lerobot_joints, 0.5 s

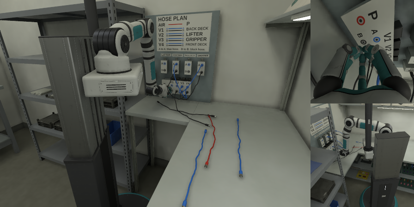R joints -71 73 99 17 -64 72, 347 623 101, 55 78 -30, 83 -49 26, 11, tips 0 -13 147, 12 -4 147, 8 11 147, -8 10 146, -13 -4 147. Torso joints 895. Base. Camera 224 -713 530, 1 93 -37, 100 -2 -2
{"j1.pos": -70.6, "j2.pos": 72.6, "j3.pos": 98.5, "j4.pos": 16.7, "j5.pos": -64.3, "j6.pos": 71.7, "grip.pos": 7, "thumb_x.pos": 0.0, "thumb_y.pos": -13.3, "thumb_z.pos": 146.6, "index_x.pos": 12.0, "index_y.pos": -3.9, "index_z.pos": 146.7, "middle_x.pos": 8.1, "middle_y.pos": 11.0, "middle_z.pos": 147.0, "ring_x.pos": -7.5, "ring_y.pos": 10.4, "ring_z.pos": 146.4, "little_x.pos": -12.7, "little_y.pos": -4.3, "little_z.pos": 146.9, "t1.pos": 895.3, "forward.pos": 0.0, "left.pos": 0.0, "turn_left.pos": 0.0}

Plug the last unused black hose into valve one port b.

{"j1.pos": -71.8, "j2.pos": 67.8, "j3.pos": 104.9, "j4.pos": 17.0, "j5.pos": -63.8, "j6.pos": 72.3, "grip.pos": 12, "thumb_x.pos": 0.0, "thumb_y.pos": -19.4, "thumb_z.pos": 146.6, "index_x.pos": 18.5, "index_y.pos": -6.4, "index_z.pos": 146.7, "middle_x.pos": 11.1, "middle_y.pos": 15.5, "middle_z.pos": 147.0, "ring_x.pos": -11.6, "ring_y.pos": 15.5, "ring_z.pos": 146.4, "little_x.pos": -18.2, "little_y.pos": -5.7, "little_z.pos": 146.9, "t1.pos": 895.4, "forward.pos": 0.0, "left.pos": 0.0, "turn_left.pos": 0.0}
